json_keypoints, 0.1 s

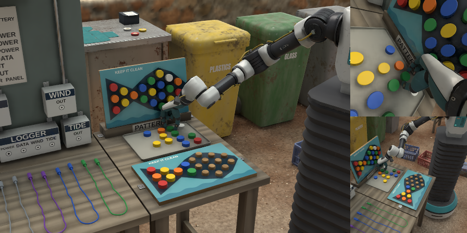R 327 -636 25, 0 -1 -100, 19 -98 1, 21, tips 15 22 124, 15 72 126, 6 44 74, -10 40 66, -21 39 59. Base. Camera 1484 490 850, -65 -62 -44, -69 72 1
{"arm": {"points": [326.9, -635.1, 144.9, 322.9, -616.0, 24.8, 330.6, -655.7, 25.0], "thumb": [15.0, 22.3, 124.4], "index": [15.3, 72.0, 125.6], "middle": [5.8, 43.6, 73.9], "ring": [-9.7, 40.0, 66.2], "little": [-21.1, 39.4, 59.5]}, "base": [0.0, 0.0, 0.000]}

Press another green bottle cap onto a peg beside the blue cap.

{"arm": {"points": [326.9, -635.0, 139.6, 323.6, -619.1, 19.5, 330.1, -652.7, 19.7], "thumb": [15.0, 26.3, 124.4], "index": [15.3, 65.9, 125.6], "middle": [5.7, 43.8, 74.1], "ring": [-9.7, 39.9, 66.2], "little": [-20.8, 39.4, 59.5]}}
